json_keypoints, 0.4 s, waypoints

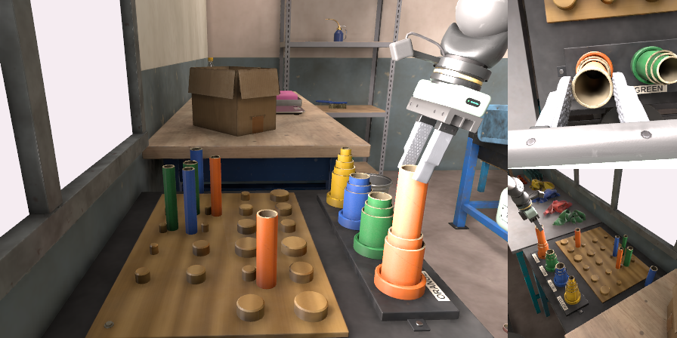R 470 189 204, 31 -1 -95, 0 -100 1, 40. Base. Camera 723 696 363, -4 -95 -30, -100 4 0
{"arm": {"points": [433.0, 189.8, 317.7, 469.9, 219.1, 203.4, 469.9, 159.1, 203.7]}, "base": [0.0, 0.0, 0.000]}

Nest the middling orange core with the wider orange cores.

{"arm": {"points": [433.2, 189.9, 272.3, 470.2, 218.0, 158.0, 470.1, 160.5, 158.3]}, "base": [0.0, 0.1, 0.000]}
